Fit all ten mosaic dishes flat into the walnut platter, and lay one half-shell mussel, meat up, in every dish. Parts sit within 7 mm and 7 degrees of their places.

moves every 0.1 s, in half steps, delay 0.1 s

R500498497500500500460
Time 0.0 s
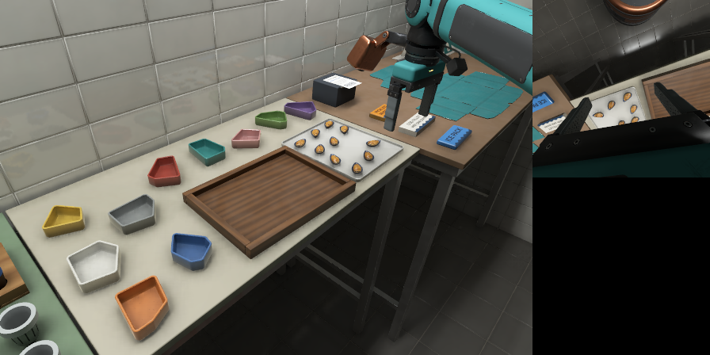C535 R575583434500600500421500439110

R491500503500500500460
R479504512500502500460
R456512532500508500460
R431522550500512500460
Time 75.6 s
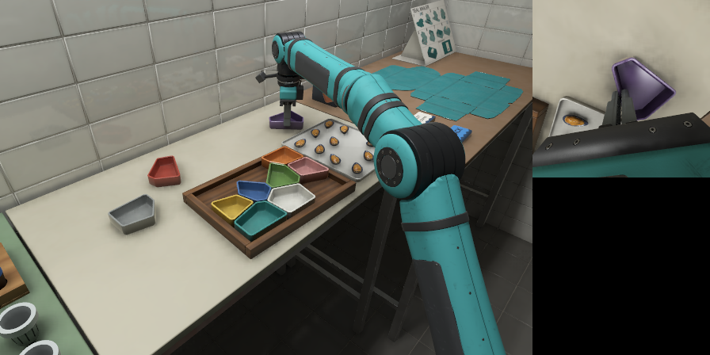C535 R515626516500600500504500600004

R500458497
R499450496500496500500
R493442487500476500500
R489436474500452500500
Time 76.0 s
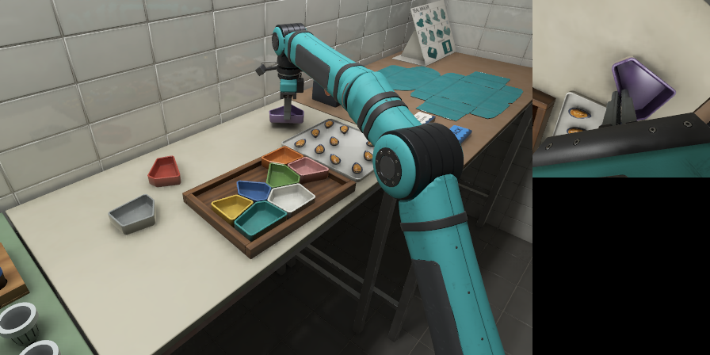C535 R515619515500600500502500600004

R480442453500426500500
R473454434500408500500
R468472426501398501500
R466486427501394501500
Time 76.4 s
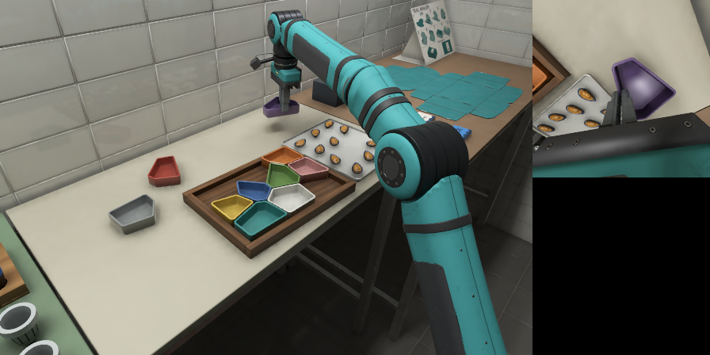C535 R511611507501600499457501590004

R470492432501394501500
R472496433500392500500
R472496436500392500500
R473496437500392500500
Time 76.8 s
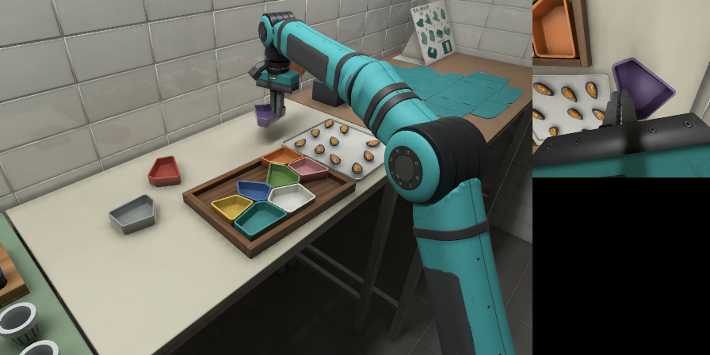C535 R507610497501600500415501552004

R474496439501392501500
R473496440501392501500
R474496441501392501500
R474496441499392501500
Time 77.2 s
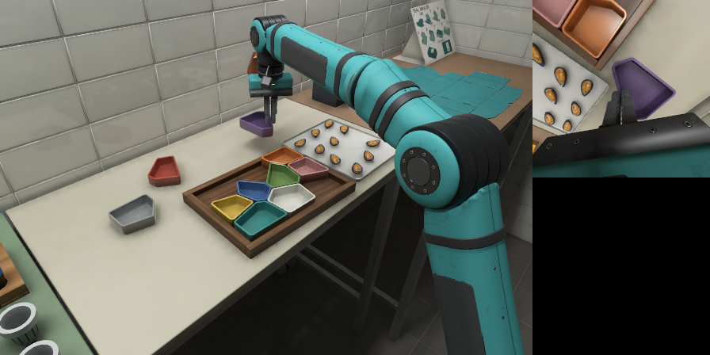C535 R501610485501600501402501480004

R474496441499392501500
R476494440500392500500
R474496439500392500500
R473496437500390500500
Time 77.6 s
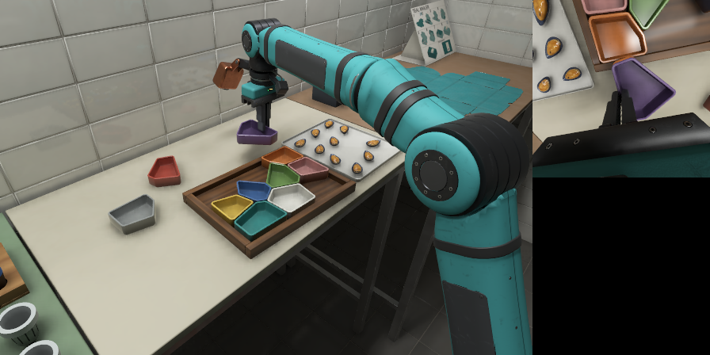C535 R497610475501600501436501423004

R473496437499392501500
R470496434499392501500
R470496432497392500500
R469498427499394499500
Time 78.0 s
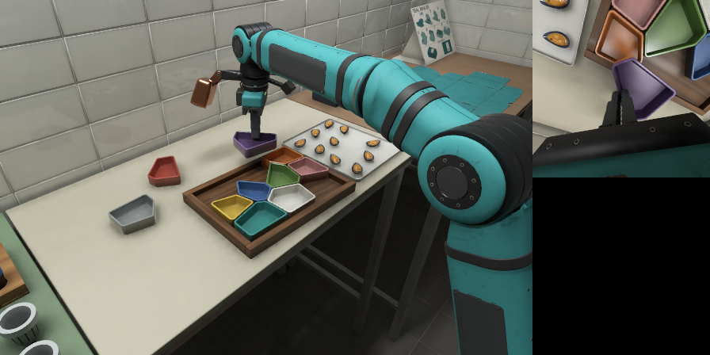C535 R492610464500600501497501400004

R466502424499398499500
R466506424500406500500
R473512437499426501500
R481516454499448501500
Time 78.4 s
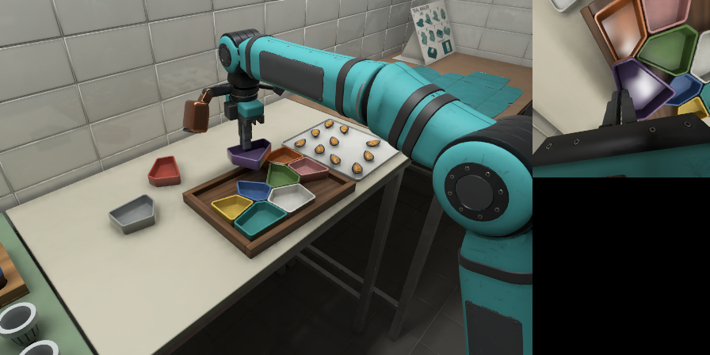C535 R487611453500600501550501413004

R491512476497472500500
hold
R501498496500498500500
hold
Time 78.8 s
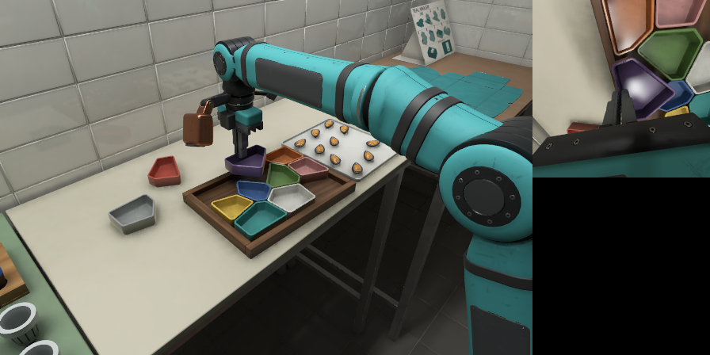C535 R484613447500600500569500428004

R501496499500500500500
R501498499
R503506500
R506514497
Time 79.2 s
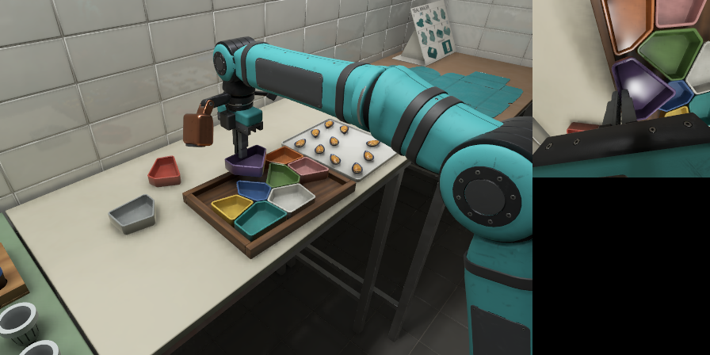C535 R484614447500600500569500428004

R509522497
R510528496
R507532496
R503530497
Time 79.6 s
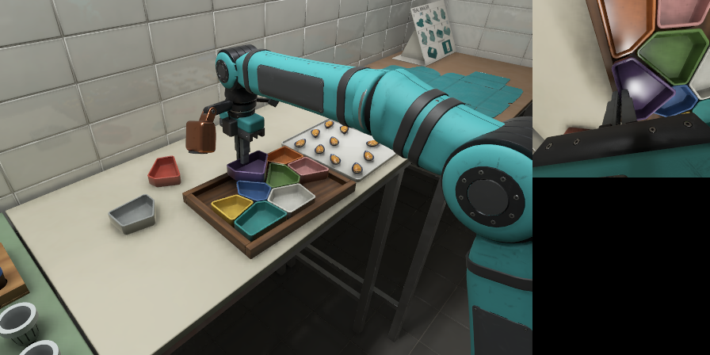C535 R485618446500600500569500428004

R503524497
R501518499
hold
hold
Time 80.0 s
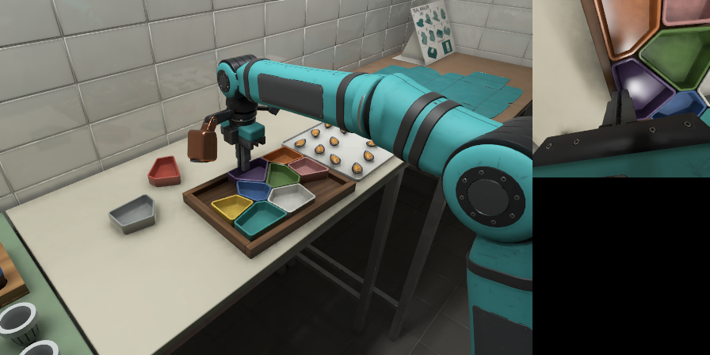C535 R485623446500600500569500428004

hold
R501498499500500500516
hold
hold
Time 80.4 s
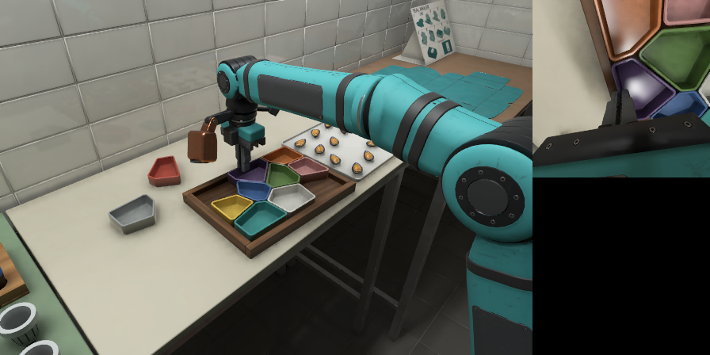C535 R485623446500600500569500428016

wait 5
R503498500
hold
hold
hold
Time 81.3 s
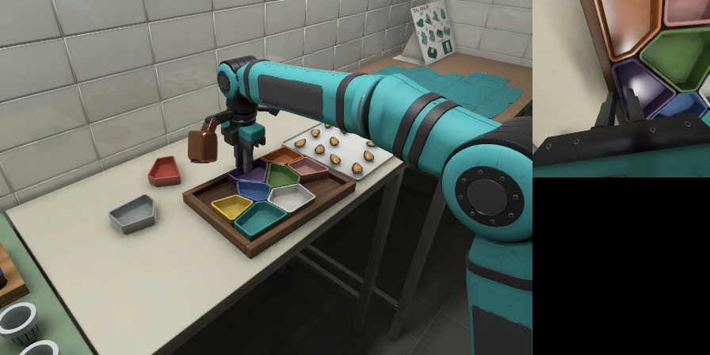C535 R486623447500600500569500428020

R501490499
R501480499
R501470499
R497462497
R483456488
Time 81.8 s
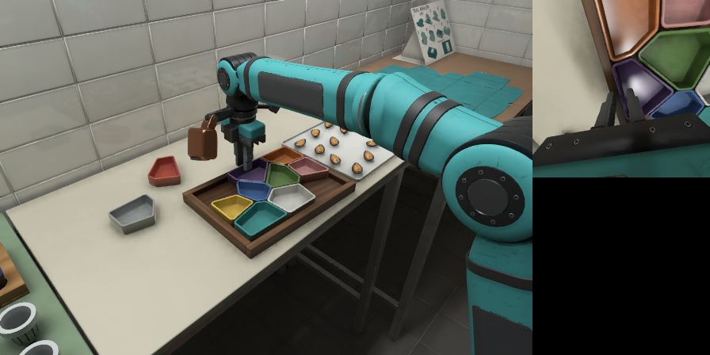C535 R486622447500600500569500428020

R461454477
R426462458500498500500
R396476441500496500500
R378488431
